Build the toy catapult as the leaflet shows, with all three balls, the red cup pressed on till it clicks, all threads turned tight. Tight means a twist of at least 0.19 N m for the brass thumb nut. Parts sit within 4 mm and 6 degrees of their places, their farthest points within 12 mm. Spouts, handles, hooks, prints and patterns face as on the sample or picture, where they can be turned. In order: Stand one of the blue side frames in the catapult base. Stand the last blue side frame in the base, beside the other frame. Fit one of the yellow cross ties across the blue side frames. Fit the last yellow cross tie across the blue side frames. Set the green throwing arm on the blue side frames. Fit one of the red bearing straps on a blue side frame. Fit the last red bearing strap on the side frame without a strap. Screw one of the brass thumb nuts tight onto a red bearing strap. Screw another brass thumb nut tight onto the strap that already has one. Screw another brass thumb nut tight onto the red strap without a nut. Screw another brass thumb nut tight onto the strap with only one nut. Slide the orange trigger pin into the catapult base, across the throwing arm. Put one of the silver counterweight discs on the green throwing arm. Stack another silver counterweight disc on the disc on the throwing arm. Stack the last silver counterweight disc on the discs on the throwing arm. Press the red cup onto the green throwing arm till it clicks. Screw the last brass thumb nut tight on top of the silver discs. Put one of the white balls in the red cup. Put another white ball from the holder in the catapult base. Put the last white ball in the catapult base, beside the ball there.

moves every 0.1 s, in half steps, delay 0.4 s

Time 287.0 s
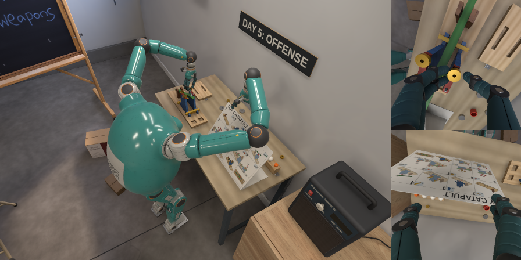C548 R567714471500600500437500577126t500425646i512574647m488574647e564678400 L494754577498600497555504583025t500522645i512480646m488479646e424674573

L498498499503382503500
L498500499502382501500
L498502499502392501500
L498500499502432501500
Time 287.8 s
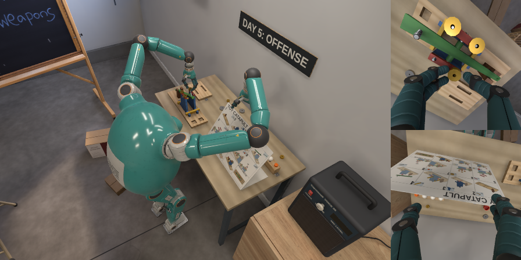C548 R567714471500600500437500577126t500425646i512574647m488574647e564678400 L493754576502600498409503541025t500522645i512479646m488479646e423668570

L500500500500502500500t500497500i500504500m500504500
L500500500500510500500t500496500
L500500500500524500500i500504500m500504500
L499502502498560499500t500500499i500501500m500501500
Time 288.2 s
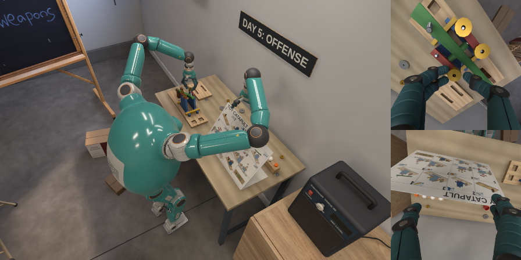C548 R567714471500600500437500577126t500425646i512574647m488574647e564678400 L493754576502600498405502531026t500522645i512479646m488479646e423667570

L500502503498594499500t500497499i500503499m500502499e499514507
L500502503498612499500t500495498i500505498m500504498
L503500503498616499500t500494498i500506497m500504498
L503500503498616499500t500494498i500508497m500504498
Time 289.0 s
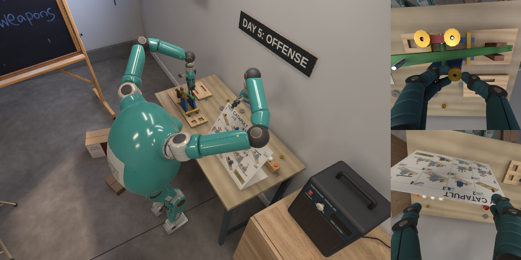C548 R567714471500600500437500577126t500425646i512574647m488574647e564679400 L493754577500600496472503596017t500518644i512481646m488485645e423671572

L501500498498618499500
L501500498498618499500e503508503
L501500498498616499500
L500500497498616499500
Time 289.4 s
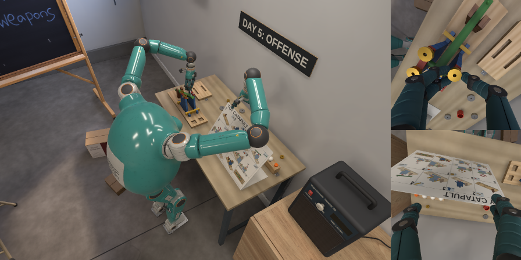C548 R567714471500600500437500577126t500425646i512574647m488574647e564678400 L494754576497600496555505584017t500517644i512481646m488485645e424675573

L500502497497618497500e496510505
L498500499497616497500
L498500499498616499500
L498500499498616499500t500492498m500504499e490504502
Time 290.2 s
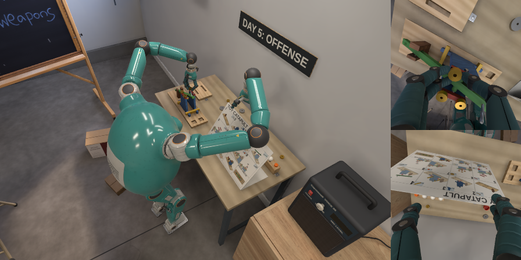C548 R567714471500600500437500577126t500425646i512574647m488574647e564679400 L494754576496600501573503432017t500518644i512482646m488486646e423679575

L498500499498618499500
L500498500497616497500
L499500502497616497500
L499500502498616499500e493506502
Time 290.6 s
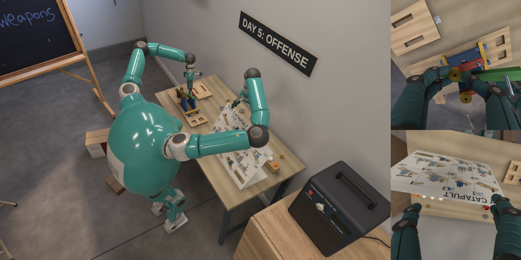C548 R567714471500600500437500577126t500425646i512574647m488574647e564679400 L493754575499600502495502400016t500517645i512482646m488486646e421681576

L499500502498608499500
L500500500498568499500
L500500500500524500500
hold
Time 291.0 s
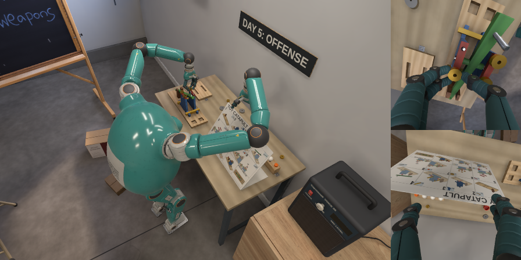C548 R567714471500600500437500577126t500425646i512574647m488574647e564679400 L493754576502600501421502439016t500517645i512482646m488486646e418683576

hold
L500500500500496500500t500495498i500505498m500502499
L500500500500484500500t500499500i500500501m500501500
L501498498500446500500t500502500i500498500m500499500
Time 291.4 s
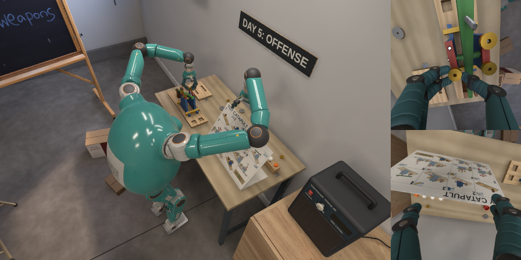C548 R567714471500600500437500577126t500425646i512574647m488574647e564678400 L493754576502600500403502476016t500517645i512482646m488486646e418684577

L500498497502406501500t500503500i500497500m500497500e505488497
L503498497503386503500
L503498497502382501500
L503498500502382501500e510486495
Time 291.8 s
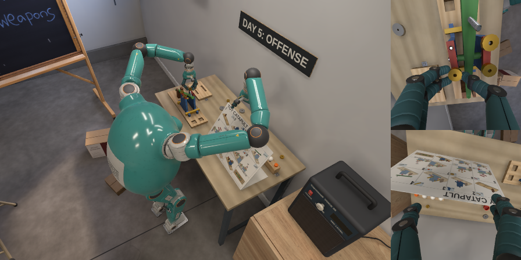C548 R567714471500600500437500577126t500425646i512574647m488574647e564678400 L493754576502600500406502466018t500518645i512481647m488485646e418684577

L503500500502384501500m500499500
L503500500502384501500m500498500
L502502501502382501500
L502500501502384501500e512488495
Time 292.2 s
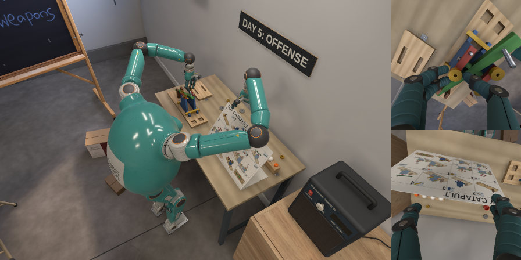C548 R567714471500600500437500577126t500425646i512574647m488574647e564679400 L493754575500600502462502408023t500521645i512479647m488482646e419682576

L502500501500382503500m500499501
L503500503503382503500
L502500501503384503500t500501501
L500498503502384501500t500501500m500499500e504488495
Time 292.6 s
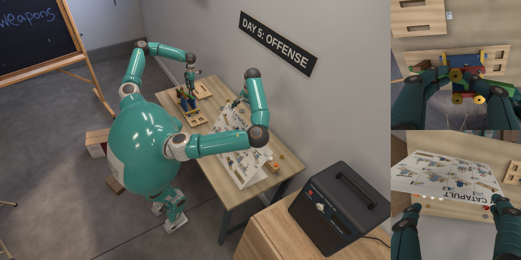C548 R567714471500600500437500577126t500425646i512574647m488574647e564679400 L493754576498600502546502411024t500521645i512479647m488481646e422680575

L500500503502384501500
L500500503502384501500
L499500502502382501500
L497500503502382501500e501488496
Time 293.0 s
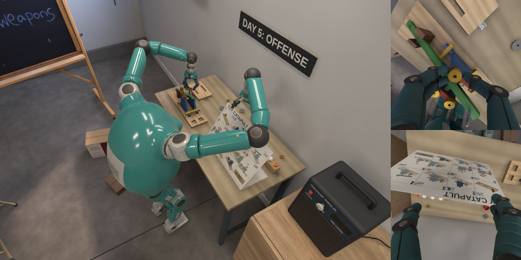C548 R567714471500600500437500577126t500425646i512574647m488574647e564679400 L494754576496600500598504478025t500522645i512479647m488480647e424678574

L497500503503384503500
L499500502503384503500
L497500500502382501500e498482493
L497500500502382501500
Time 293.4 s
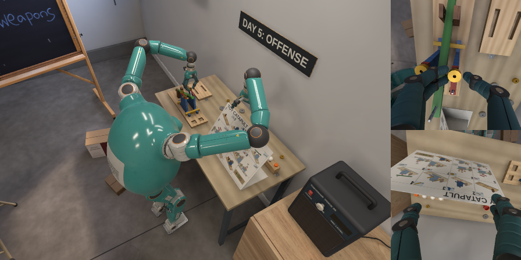C548 R567714471500600500437500577126t500425646i512574647m488574647e564679400 L494754576497600497579504561026t500522645i512479647m488479647e424676574

L497500500502382501500
L497500500502382501500
L498498499502382501500
L497500497500384503500e502482491
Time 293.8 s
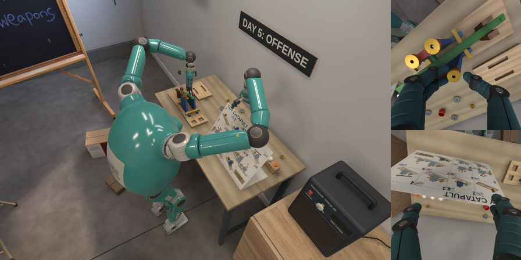C548 R567714471500600500437500577126t500425646i512574647m488574647e564679400 L493754577499600496504504600026t500522645i512479647m488479647e423673572

L498500496502392501500
L498500499502432501500
L500502500500474500500
hold
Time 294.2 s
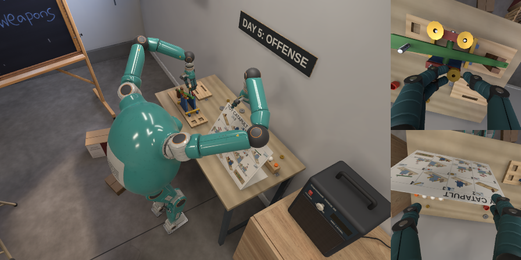C548 R567714471500600500437500577126t500425646i512574647m488574647e564679400 L493754577501600497426503567026t500522645i512479647m488479647e422670571

L500500500500500500500
L500500500500502500500t500497500i500505500m500504500
L500500500500510500500t500496500m500505500
L502500501500524500500
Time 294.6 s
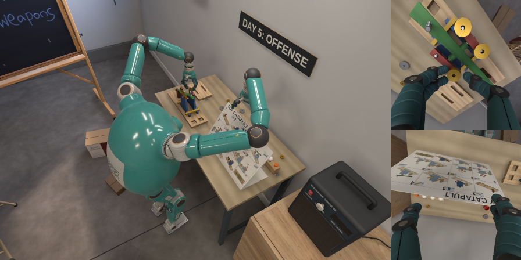C548 R567714471500600500437500577126t500425646i512574647m488574647e564678400 L493754576502600498405503531026t500522645i512479647m488479647e423667570

L502502501500560500500t500499500i500502499m500501500
L502502501498596499500t500497499i500504498m500502499
L502502501498612499500m500501499e500512506
L500502503498616499500m500502499
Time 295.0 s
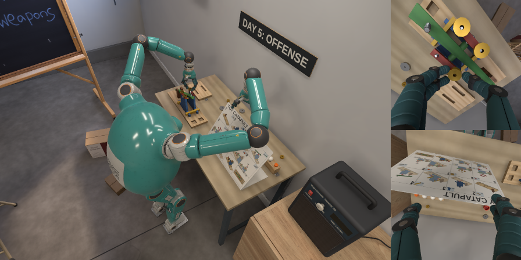C548 R567714471500600500437500577126t500425646i512574647m488574647e564678400 L493754576502600498407503537021t500519645i512481647m488482647e423668570

L502500501498616499500t500496498i500505498m500502499
L503500503498616499500
L503500503498616499500t500495498i500507498m500504498
L503500500498616499500m500504499e506508502
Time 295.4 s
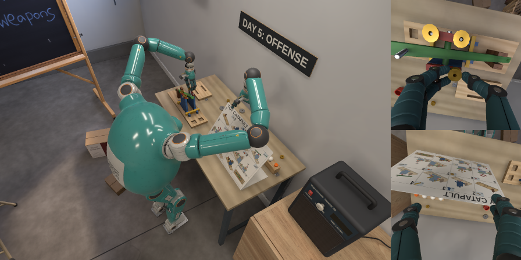C548 R567714471500600500437500577126t500425646i512574647m488574647e564679400 L493754576501600497452503588019t500518645i512482646m488484646e423670571

L501500498497616497500t500495499
L501500498497618497500
L501500498498616499500
L501500498498616499500e503508503
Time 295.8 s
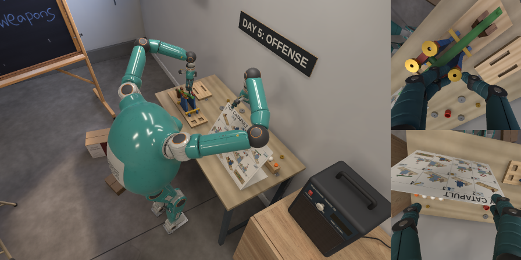C548 R567714471500600500437500577126t500425646i512574647m488574647e564679400 L494754577498600496536504593018t500518644i512482646m488484646e424674573

L501502498498618499500
L500500497498616499500
L500500497497616497500e493504502
L498500499497616497500
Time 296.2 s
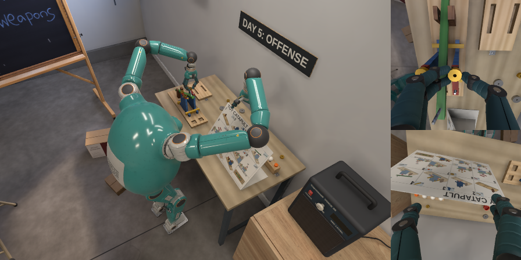C548 R567714471500600500437500577126t500425646i512574647m488574647e564679400 L494754576496600498595504532018t500518645i512482646m488484646e424677574

L498500499498616499500
L497502497498618499500
L497500497497616497500e489506504
L498500499497616497500
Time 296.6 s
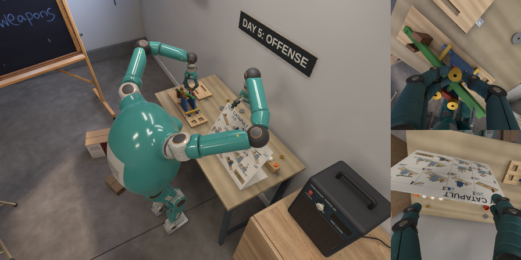C548 R567714471500600500437500577126t500425646i512574647m488574647e564679400 L494754576496600500586503449018t500518645i512483646m488484646e424678574

L498500499498616499500
L497500500498618499500
L497500500498616499500e490506502
L497500500497616497500
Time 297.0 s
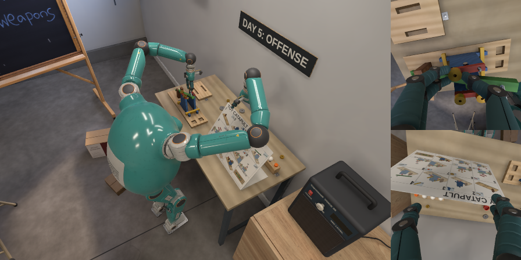C548 R567714471500600500437500577126t500425646i512574647m488574647e564679401 L493754575498600502517502401017t500518645i512482646m488484646e422680575

L500500500497618497500
L499500502498610499500e496506502
L499500502500568500500
L500500500500526500500t500493498i500506499m500504499
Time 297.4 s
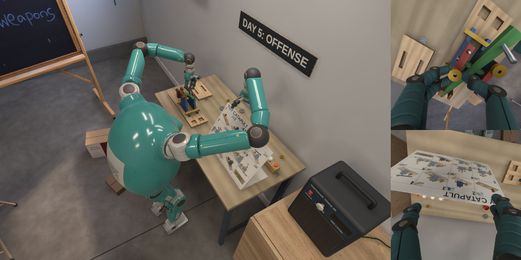C548 R567714471500600500437500577126t500425646i512574647m488574647e564679400 L493754576501600502436502423017t500518645i512482646m488484646e419682576

hold
hold
L500500500500494500500t500495498i500504499m500503499
L501500498500484500500t500498500i500501500m500501500
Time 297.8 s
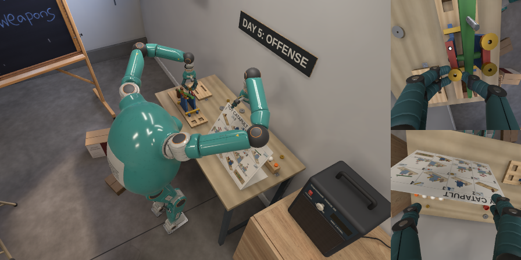C548 R567714471500600500437500577126t500425646i512574647m488574647e564678400 L493754576502600500403502476017t500518645i512483646m488484646e418684577

L501498498500446500500t500501500i500499500m500499500
L501498498502408501500t500502500i500498500m500498500
L503498497503388503500t500502500i500497500m500498500e508488497
L503500497502384501500
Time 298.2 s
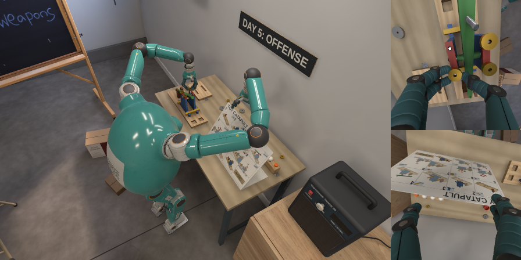C548 R567714471500600500437500577126t500425646i512574647m488574647e564678400 L493754576502600500404502474018t500518645i512482647m488484646e418684577

L501500498502382501500
L503500500502384501500e512488495
L503500500502384501500m500499500
L503500500502382501500t500501500m500498500
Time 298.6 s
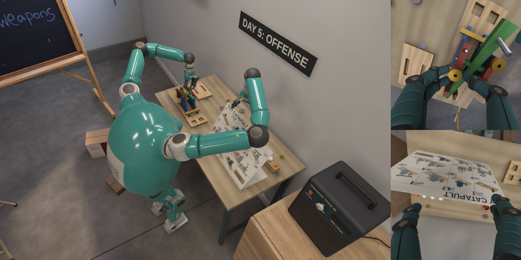C548 R567714471500600500437500577126t500425646i512574647m488574647e564679400 L493754575501600502442502419022t500521646i512480647m488482646e419682576

L502502501500382503500
L503500503500382503500e512488495
L503500503503382503500m500499500
L500498503503382503500
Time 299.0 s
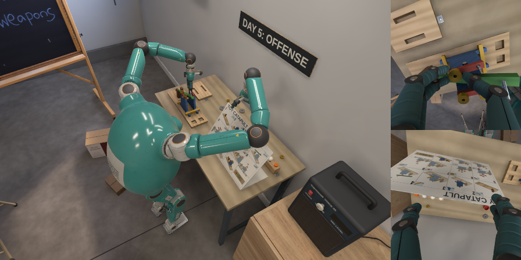C548 R567714471500600500437500577126t500425646i512574647m488574647e564678400 L494754575499600502525502403023t500521646i512479647m488481646e421680575

L500500503502384501500
L500500503502384501500e504488495
L500500503503384503500
L500500503503382503500
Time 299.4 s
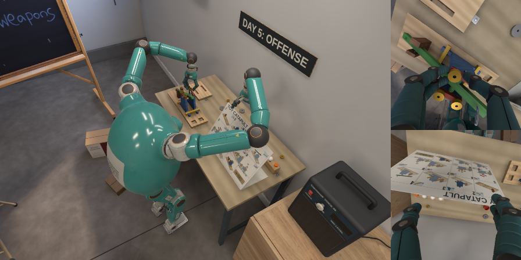C548 R567714471500600500437500577126t500425646i512574647m488574647e564678400 L494754576496600500590504457025t500522646i512479647m488480646e424679574

L499500502502384501500
L497500503502384501500e498488496
L496500502502382501500
L497500500502382501500
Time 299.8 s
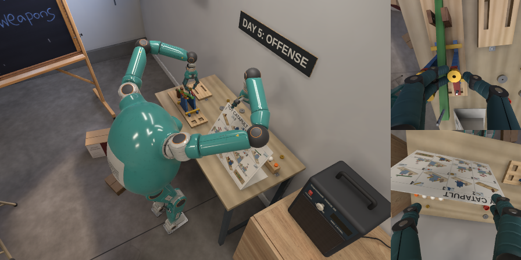C548 R567714471500600500437500577126t500425646i512574647m488574647e564679400 L494754576496600498591504542025t500522646i512479647m488479646e424677574

L497500500503384503500e498482493
L497500500502384504500
L498500499502384501500
L498498499502382501500
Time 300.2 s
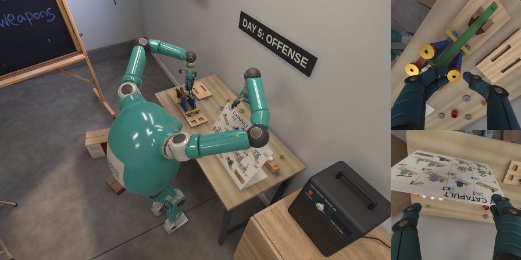C548 R567714471500600500437500577126t500425646i512574647m488574647e564679400 L493754577499600496526504596025t500522646i512479647m488479646e424674573

L496500499502382501500e502476488
L498500499502390501500
L500500497502432501500
L498502499499476502500
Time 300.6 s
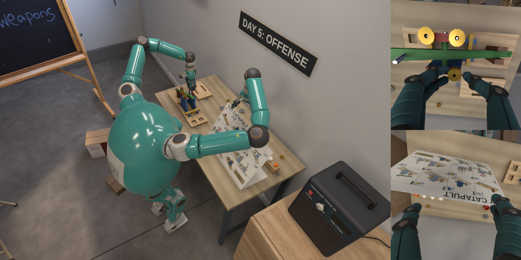C548 R567714471500600500437500577126t500425646i512574647m488574647e564679400 L493754577501600497443503582025t500522646i512479647m488479646e423671572

L500500500500496500500
hold
L500500500
L500500500500502500500t500496500i500505500m500504500
